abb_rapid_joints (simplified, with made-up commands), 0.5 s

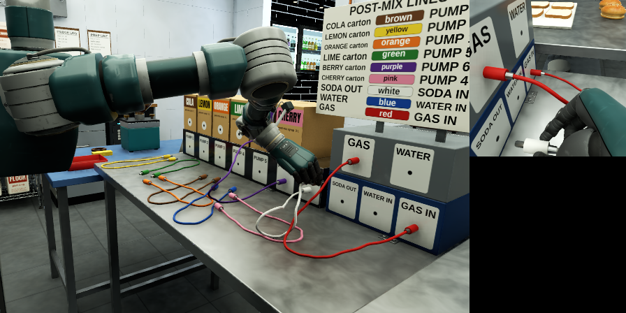R joints 102 21 -120 90 -123 90 -5, 664 -128 938, 60 0 -80, 2 -100 1, 4, tips 15 32 125, 16 58 126, 7 45 63, -10 43 56, -22 42 51. Torso joints 658. Base. Camera 47 -753 1195, 50 84 -23, 86 -50 3
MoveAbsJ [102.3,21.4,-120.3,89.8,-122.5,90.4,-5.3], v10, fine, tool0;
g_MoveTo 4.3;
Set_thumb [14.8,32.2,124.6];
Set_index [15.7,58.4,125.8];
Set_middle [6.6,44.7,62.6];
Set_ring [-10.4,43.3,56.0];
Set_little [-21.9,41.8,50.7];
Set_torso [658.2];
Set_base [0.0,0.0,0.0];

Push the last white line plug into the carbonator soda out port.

MoveAbsJ [95.7,20.8,-123.1,80.3,-128.6,79.5,-9.5], v150, fine, tool0;
g_MoveTo 0.0;
Set_thumb [17.4,59.5,113.5];
Set_index [20.6,32.2,113.8];
Set_middle [6.5,44.8,63.2];
Set_ring [-10.6,43.6,56.0];
Set_little [-21.4,41.3,51.3];
Set_base [-0.1,0.0,0.0];
